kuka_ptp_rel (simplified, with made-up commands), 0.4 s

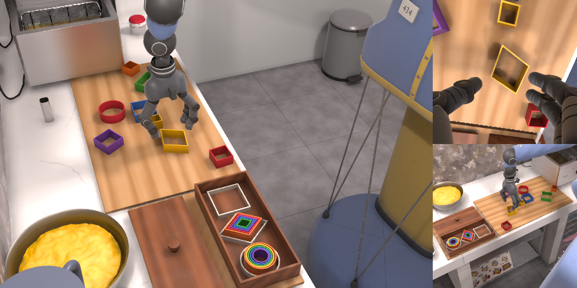R joints 108 38 -116 104 -73 12 -27, 755 -224 92, -4 0 -100, -100 -3 4, 71, tips 0 -48 176, 15 46 178, -15 46 178. Torso joints 641. Base. Camera 1139 752 958, -35 -66 -67, -88 47 0

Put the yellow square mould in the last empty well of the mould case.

PTP_REL {A1 0.70, A2 6.22, A3 -2.22, A4 -1.12, A5 -0.27, A6 -0.61, A7 -1.61}
GRIP(71.9)
SET_torso({t1 1.0})
